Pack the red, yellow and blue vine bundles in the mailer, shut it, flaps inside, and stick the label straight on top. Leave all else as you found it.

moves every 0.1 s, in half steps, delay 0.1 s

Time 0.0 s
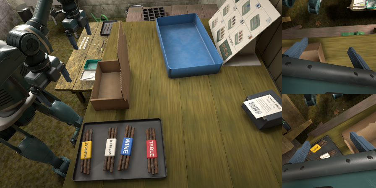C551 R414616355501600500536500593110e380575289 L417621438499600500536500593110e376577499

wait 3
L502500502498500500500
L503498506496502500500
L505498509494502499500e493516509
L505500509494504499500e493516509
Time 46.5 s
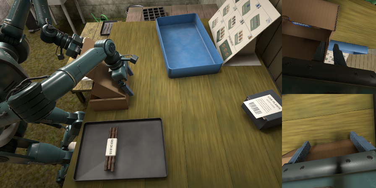C551 R477644385533594501503500400110e423582319 L432630421576565500501499600024e363564484

L475472486512530517500e474512524
L477472484512532517500e482514520
L475472486512532517500e483506512
L475470486512532517500
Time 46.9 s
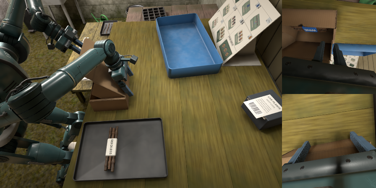C551 R476644385533594501503500400110e423582319 L425623418566574491522492597024e356564488

L477472486512534517500
L477474486512534517500
L479476484514532517500
L482478482514532517500
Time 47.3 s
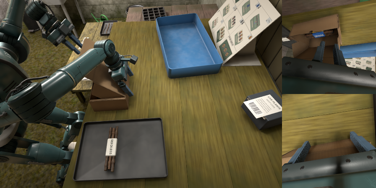C551 R476644385533594501503500400110e423582319 L420617415554583484545488588024e354564489

L484480482512534517500
L484482482512534517526
L486484481513532515500
L490486479513532515500e524488476
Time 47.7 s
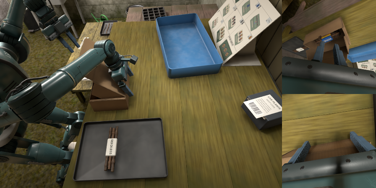C551 R476644385533594501503500400110e423582319 L416612411539590481567487574030e357564487

L492488479512532517500
L494488477512532517500
L496490478512532517500
L498492476513532515500
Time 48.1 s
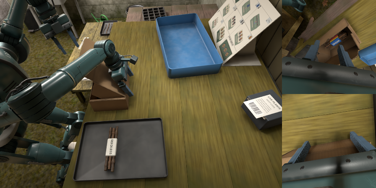C551 R476644385533594501502500400110e423582319 L414609407523596482583490555050e364562481

L500494476513532515500
L502494476512532517500
L502496476512532517500e539494453
L502496474513532515500e535494451
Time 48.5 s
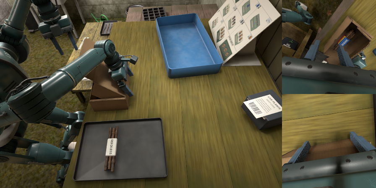C551 R476644385533594501502500400110e423582319 L414608402508599487594497533050e372561474

L504496474513532515500e535498449
L504496476512532517500e537502451
L504496482509524513500
L501496488507516509500
